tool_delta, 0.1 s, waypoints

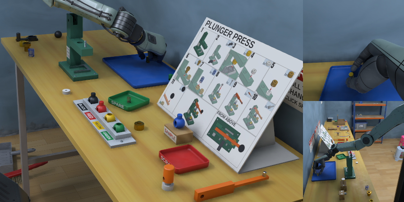R 22 591 1748, -13 77 63, 98 0 19, 9, tips 19 36 148, 21 76 150, 8 52 89, -13 48 80. Camera 623, 2 40 91, 100 -6 0

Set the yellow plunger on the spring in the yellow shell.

R498500501500500500501t500500500i500500500m500500500r500500500
